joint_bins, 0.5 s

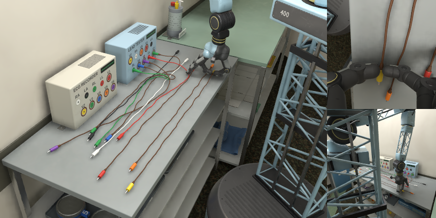R joints 76 65 -1 129 11 -20 -37, 137 -419 14, -5 -11 -99, 65 -76 5, 3, tips 0 -15 156, 30 111 168, 0 11 159, -30 110 169. Torso joints 756. Base. Camera 1052 678 790, -42 -70 -57, -87 49 4

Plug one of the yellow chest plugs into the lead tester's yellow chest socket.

128 126 128 129 128 129 128 0 128 120 135 128 118 134 128 139 140 128 121 132 128 128 128 128
